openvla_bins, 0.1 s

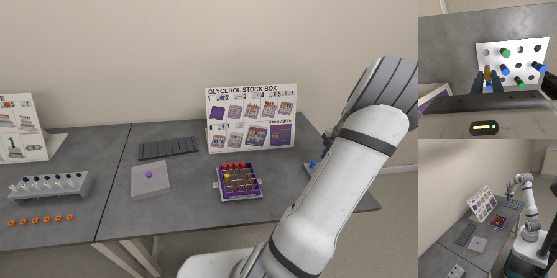R 483 81 740, -1 73 68, 11 67 -73, 18. Base. Camera 1439, 0 -73 -68

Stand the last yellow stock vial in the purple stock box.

121 119 117 128 128 128 30 128 128 128
